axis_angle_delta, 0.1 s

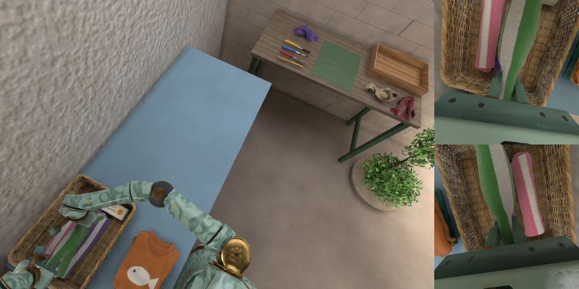R 656 -85 161, 12 28 -95, 99 -1 13, 22. L 658 75 163, 13 -21 -97, -99 1 -14, 21. Base. Camera 226 -206 1148, 9 -43 -90, -90 -43 12

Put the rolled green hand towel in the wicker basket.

right position: 1.4 -0.1 -2.0; rotation: -0.53 -0.85 -0.01 2.4; gripper: 1.8
left position: 1.2 -0.1 -2.1; rotation: 0.32 -0.91 0.25 2.0; gripper: 1.9
base: 0.0 0.0 0.0
